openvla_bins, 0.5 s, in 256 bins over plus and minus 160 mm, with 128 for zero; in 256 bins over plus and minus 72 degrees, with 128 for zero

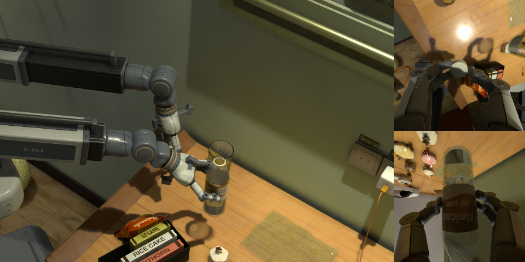R 52 152 1703, 76 47 45, 2 -71 70, 52, tips 0 -36 145, 12 35 146, -12 33 146. L -77 54 1797, 3 75 66, 50 56 -66, 23, tips 0 21 145, 12 -20 146, -12 -18 146. Camera 1537, 6 -70 -71

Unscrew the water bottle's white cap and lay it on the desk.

128 128 128 128 128 128 76 128 128 128 128 128 128 128 128 128 125 188 187 135 167 162 14 128 124 125 128 131 126 128 132 126
